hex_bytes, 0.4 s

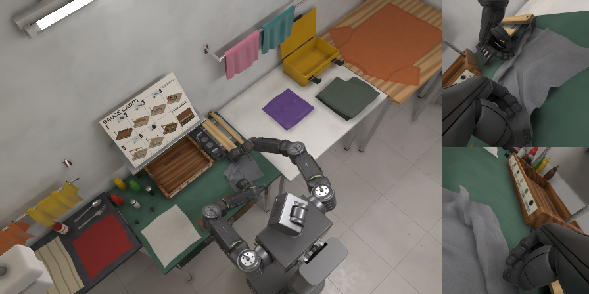R -102 1788 874, -7 100 -1, -99 -7 -8, 5, tips 13 31 104, 18 48 105, 3 48 106, -10 49 102, -23 50 92. L -43 1788 705, -2 100 3, 54 4 -84, 26, tips 13 -21 104, 17 -59 105, 3 -59 105, -10 -60 103, -23 -61 92. Base. Camera 1821, -9 87 48, 99 10 0

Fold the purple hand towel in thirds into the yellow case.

800800800800800800F167EE7FD80B8008008008008008008008008008008008008598717F58057F47B1CC77E37497E780083D7F48008148008008468007FF845800800800800
